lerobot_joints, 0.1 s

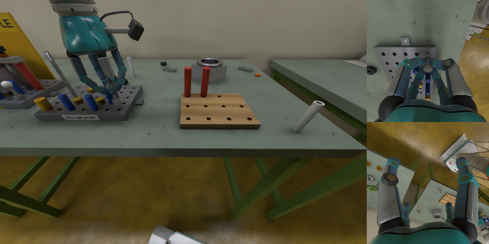R joints 95 104 -57 110 120 -115 -54, 313 -440 1195, 0 -1 -100, 0 100 -1, 126, tips 0 -73 123, 72 0 123, 0 72 123, -72 0 123. L joints 63 71 -65 129 -96 85 -46, 356 267 903, 0 0 -100, -46 -89 0, 10, tips 0 13 123, 13 0 123, 0 -11 123, -11 0 123. Torso joints 430. Base. Camera 157 26 1030, 71 23 -66, 31 -95 0
{"right_j1.pos": 94.9, "right_j2.pos": 104.0, "right_j3.pos": -57.3, "right_j4.pos": 109.6, "right_j5.pos": 120.2, "right_j6.pos": -115.0, "right_j7.pos": -54.4, "right_grip.pos": 100, "right_thumb_x.pos": 0.0, "right_thumb_y.pos": -72.6, "right_thumb_z.pos": 123.2, "right_index_x.pos": 72.4, "right_index_y.pos": 0.0, "right_index_z.pos": 123.3, "right_middle_x.pos": 0.0, "right_middle_y.pos": 72.4, "right_middle_z.pos": 123.3, "right_ring_x.pos": -72.4, "right_ring_y.pos": 0.0, "right_ring_z.pos": 123.3, "left_j1.pos": 63.3, "left_j2.pos": 71.1, "left_j3.pos": -64.8, "left_j4.pos": 128.8, "left_j5.pos": -96.2, "left_j6.pos": 84.9, "left_j7.pos": -46.4, "left_grip.pos": 8, "left_thumb_x.pos": 0.0, "left_thumb_y.pos": 12.6, "left_thumb_z.pos": 122.9, "left_index_x.pos": 12.6, "left_index_y.pos": 0.0, "left_index_z.pos": 122.6, "left_middle_x.pos": 0.0, "left_middle_y.pos": -10.9, "left_middle_z.pos": 123.4, "left_ring_x.pos": -11.2, "left_ring_y.pos": 0.0, "left_ring_z.pos": 122.9, "t1.pos": 429.8, "forward.pos": 0.0, "left.pos": 0.0, "turn_left.pos": 0.0}

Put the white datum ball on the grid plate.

{"right_j1.pos": 94.9, "right_j2.pos": 104.0, "right_j3.pos": -57.3, "right_j4.pos": 109.6, "right_j5.pos": 120.2, "right_j6.pos": -115.0, "right_j7.pos": -54.3, "right_grip.pos": 100, "right_thumb_x.pos": 0.0, "right_thumb_y.pos": -72.5, "right_thumb_z.pos": 123.2, "right_index_x.pos": 72.3, "right_index_y.pos": 0.0, "right_index_z.pos": 123.3, "right_middle_x.pos": 0.0, "right_middle_y.pos": 72.3, "right_middle_z.pos": 123.3, "right_ring_x.pos": -72.3, "right_ring_y.pos": 0.0, "right_ring_z.pos": 123.3, "left_j1.pos": 63.0, "left_j2.pos": 71.2, "left_j3.pos": -64.9, "left_j4.pos": 128.9, "left_j5.pos": -96.6, "left_j6.pos": 84.7, "left_j7.pos": -46.5, "left_grip.pos": 0, "left_thumb_x.pos": 0.0, "left_thumb_y.pos": 1.1, "left_thumb_z.pos": 116.9, "left_index_x.pos": -2.9, "left_index_y.pos": 0.0, "left_index_z.pos": 114.0, "left_middle_x.pos": 0.0, "left_middle_y.pos": 6.4, "left_middle_z.pos": 113.3, "left_ring_x.pos": 4.4, "left_ring_y.pos": 0.0, "left_ring_z.pos": 113.7, "t1.pos": 429.8, "forward.pos": -0.2, "left.pos": 0.0, "turn_left.pos": 0.0}
